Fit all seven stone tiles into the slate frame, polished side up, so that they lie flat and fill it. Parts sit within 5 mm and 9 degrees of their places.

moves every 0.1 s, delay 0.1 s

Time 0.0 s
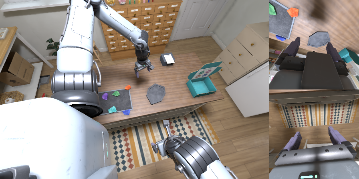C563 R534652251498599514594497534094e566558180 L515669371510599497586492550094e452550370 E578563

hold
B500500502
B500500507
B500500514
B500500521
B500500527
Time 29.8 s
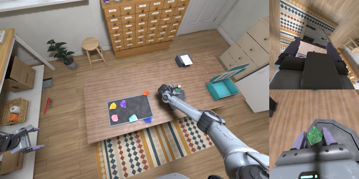C566 R594716339574562525531501405057e591635260 L361668243503599511448492585094e363549180 E487566

R500502503
R500502502
R500502501
R500501500
hold
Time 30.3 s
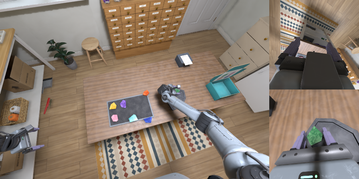C566 R594717340574562525531501405057e589635261 L361668243503599511448492585094e363549180 E487566

hold
R500500500500500500510
R500500500500500500506
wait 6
R500496500
R500491500
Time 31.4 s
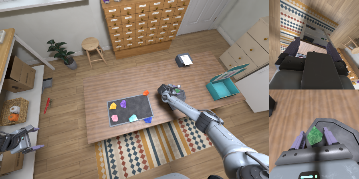C566 R594717340574562525531501405063e589635261 L361668243503599511448492585094e363549180 E487566

R501486500
R499483500
R493481500499498500500
R484482499498496501500
R469486499497493501500
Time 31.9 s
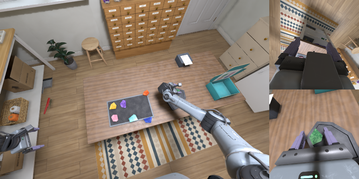C566 R591708340574563526533500406063e595633261 L361668243503599511448492585094e363549180 E487566

R455492498497490501500
R448497498496489501500
R449500498496488501500
R449500499496488501500
R449500498496488500500
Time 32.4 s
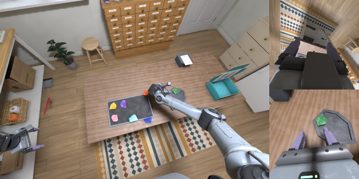C566 R567705339566566535551495414063e591632264 L361668243503599511448492585094e363549180 E487566

R449501497496488500500
R450501497495489500500
R450501498495489500500
R450502498496489500500
R457505498497490500500
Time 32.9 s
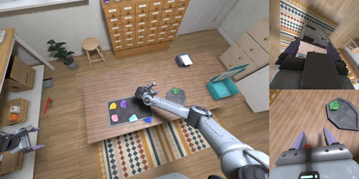C566 R539705337558569543569488428063e578633267 L361668243503599511448492585094e363549180 E487566

R467507498497492500500
R479506499498495500500
R487505499499497500500
R494504500
R498504500
